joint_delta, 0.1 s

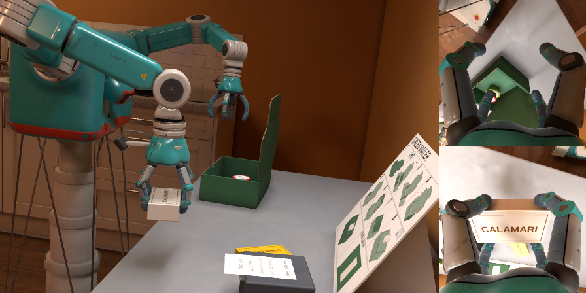R joints 81 100 -98 100 103 -67 -41, 385 -547 127, 1 0 -100, 60 80 1, 79, tips 0 -46 123, 46 0 123, 0 46 123, -47 0 123. L joints 100 62 -93 108 108 -70 -36, 442 193 192, 0 -11 -99, 13 99 -11, 95, tips 0 54 123, 55 0 123, 0 -54 123, -54 0 123. Torso joints 437. Base. Camera 547 -1447 433, -7 98 -21, 99 9 9

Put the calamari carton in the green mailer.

R545462476544483499514485t500512498i479500496m501479497r519500497 L500501500500500500499501t500500500i500500500m500500501r500500500 B500500500
